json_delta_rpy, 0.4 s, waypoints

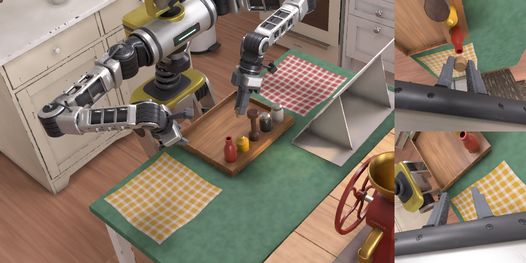R 327 -264 220, -15 55 -82, 85 -36 -40, 40. L 382 -63 209, 0 -43 -90, 87 -45 21, 22. Base. Camera 1312 -1004 1320, -58 47 -67, 71 70 -12

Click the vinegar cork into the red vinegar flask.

{"right": {"position": {"x": -13.6, "y": -60.9, "z": -5.7}, "rotation": {"roll": -19.7, "pitch": -6.3, "yaw": 9.1}}, "left": {"position": {"x": -7.7, "y": -46.4, "z": -20.8}, "rotation": {"roll": 21.7, "pitch": 0.1, "yaw": 0.1}, "grip": 0.11}, "base": {"forward": -0.2, "left": 0.0, "turn_left": 0.0}}
